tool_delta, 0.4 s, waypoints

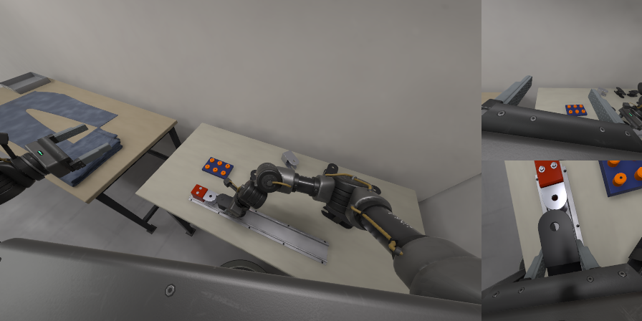R -44 669 277, -40 89 19, 43 0 90, 52. L -434 331 344, 56 8 83, 82 11 -56, 110. Base. Camera 745, 0 79 62, 100 0 0

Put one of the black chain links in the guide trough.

R496500524500500500487 L500500500 B500500500
